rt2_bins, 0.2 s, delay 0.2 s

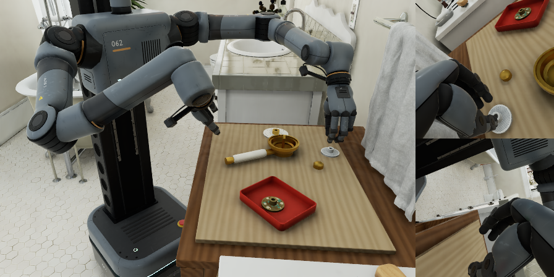R 464 17 109, 7 54 -84, -95 30 12, 46, tips 17 15 124, 26 78 124, 6 78 124, -13 40 67. L 673 276 70, 0 -1 -100, -77 64 -1, 20, tips 17 -28 124, 25 -65 125, 6 -65 124, -13 -40 67. Camera 1071 -498 490, -68 56 -47, 64 77 -1

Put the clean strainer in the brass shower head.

0 128 128 128 128 128 128 132 128 128 128 128 128 128 128 128 128 128 128 128 129 130 120 128 128 128 204 128 127 128 128 128 128 128 128 128 128 128 128
